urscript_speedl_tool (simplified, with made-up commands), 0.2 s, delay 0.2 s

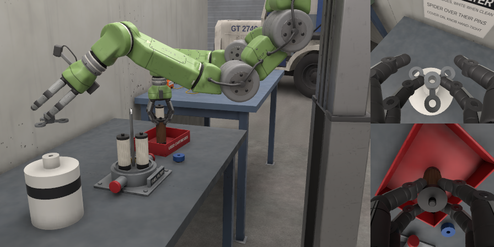R -105 417 1457, 0 100 0, 98 0 17, 13, tips 19 -14 145, 18 15 145, -18 15 145, -18 -15 145. L -348 221 910, -76 64 -6, -8 -1 100, 59, tips 19 37 147, 18 -38 146, -18 -18 149, -18 19 149. Base. Camera 524, 0 28 96, 100 1 0

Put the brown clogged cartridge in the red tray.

right: speedl(in_tool([0.000, 0.000, 0.000, 0.00, 0.00, 0.00]), a=5)
right: rq_move(223)
right: set_thumb([0.000, -0.026, 0.005])
right: set_index([0.000, 0.030, 0.005])
right: set_middle([0.000, 0.030, 0.005])
right: set_ring([0.000, -0.030, 0.005])
left: speedl(in_tool([0.000, 0.000, 0.000, 0.00, 0.00, 0.00]), a=5)
left: rq_move(136)
left: set_thumb([0.000, 0.000, 0.000])
left: set_index([0.000, 0.000, 0.000])
left: set_middle([0.000, 0.000, 0.000])
left: set_ring([0.000, 0.000, 0.000])
set_base([0.000, 0.000, 0.00])
